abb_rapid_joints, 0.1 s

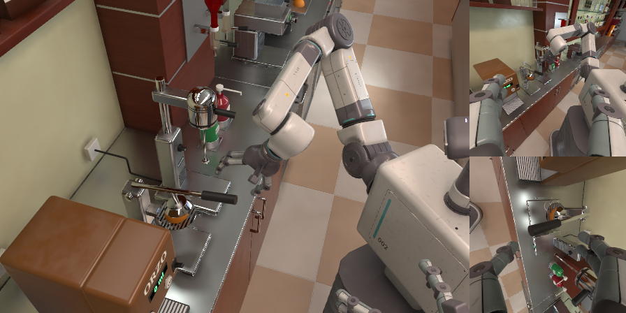R joints 14 128 13 130 -76 83 -94, 353 -355 1375, 38 -38 -85, 60 -60 53, 93, tips 0 -55 145, 12 55 146, -12 54 146. L joints 76 38 -19 99 -56 88 -109, 350 118 1630, -6 -95 -32, -100 6 0, 126, tips 0 75 145, 12 -74 147, -12 -74 147. Torso joints 427. Camera 684 276 2203, -31 -62 -72, -89 45 1
T_ROB_R: MoveAbsJ [14.0,127.8,13.4,130.0,-76.2,82.8,-93.6], vmax, fine, tool0;
T_ROB_R: g_MoveTo 92.6;
T_ROB_R: Set_thumb [0.0,-55.4,145.3];
T_ROB_R: Set_index [11.5,54.6,146.3];
T_ROB_R: Set_middle [-11.5,53.9,146.4];
T_ROB_L: MoveAbsJ [75.6,37.6,-18.9,99.4,-55.8,88.0,-108.9], vmax, fine, tool0;
T_ROB_L: g_MoveTo 126.1;
T_ROB_L: Set_thumb [0.0,75.2,145.4];
T_ROB_L: Set_index [11.5,-74.1,146.5];
T_ROB_L: Set_middle [-11.5,-74.1,146.5];
Set_torso [427.0];

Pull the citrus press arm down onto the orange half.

T_ROB_R: MoveAbsJ [15.3,129.2,15.2,128.0,-75.1,84.6,-95.0], vmax, fine, tool0;
T_ROB_R: g_MoveTo 93.4;
T_ROB_R: Set_thumb [0.0,-56.0,145.2];
T_ROB_R: Set_index [11.5,55.1,146.1];
T_ROB_R: Set_middle [-11.5,54.2,146.3];
